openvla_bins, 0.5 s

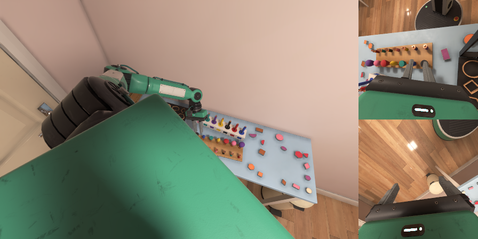R 625 575 351, 0 54 84, -62 -66 43, 110. L 109 61 882, 17 90 39, -82 -9 56, 26. Base. Head 52 57. Camera 862, 0 -54 -84

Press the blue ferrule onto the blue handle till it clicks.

128 128 128 128 128 128 255 137 161 113 175 194 199 60 128 128 128 128 128
